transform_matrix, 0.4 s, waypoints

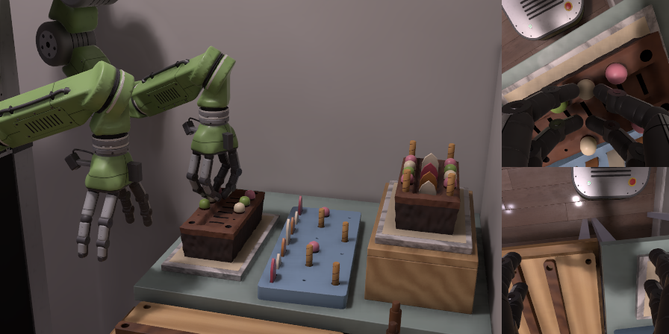R 338 -153 117, 0 0 -100, 0 100 0, 126, tips 18 -74 147, 18 74 147, -18 74 147, -18 -74 147. L 406 112 108, 0 1 -100, 43 90 0, 13, tips 18 15 146, 18 -14 145, -18 -9 144, -18 8 144. Base. Camera 920 -1035 587, -34 89 -32, 93 36 0
right matrix: -1.000 0.000 -0.002 0.338 0.000 1.000 0.000 -0.153 0.002 0.000 -1.000 0.117; gripper: 0.126; thumb: 0.018 -0.074 0.147; index: 0.018 0.074 0.147; middle: -0.018 0.074 0.147; ring: -0.018 -0.074 0.147
left matrix: -0.902 0.432 -0.003 0.406 0.432 0.902 0.005 0.112 0.005 0.004 -1.000 0.108; gripper: 0.013; thumb: 0.018 0.015 0.146; index: 0.018 -0.014 0.145; middle: -0.018 -0.009 0.144; ring: -0.018 0.008 0.144
base: 0.000 0.000 0.000

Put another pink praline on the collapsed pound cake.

right matrix: -1.000 0.000 -0.001 0.337 0.000 1.000 0.000 -0.154 0.001 0.000 -1.000 0.117
left matrix: -0.772 0.635 -0.009 0.471 0.635 0.772 -0.005 0.098 0.004 -0.009 -1.000 0.129; gripper: 0.028; thumb: 0.018 0.022 0.147; index: 0.018 -0.022 0.146; middle: -0.018 -0.022 0.146; ring: -0.018 0.022 0.146
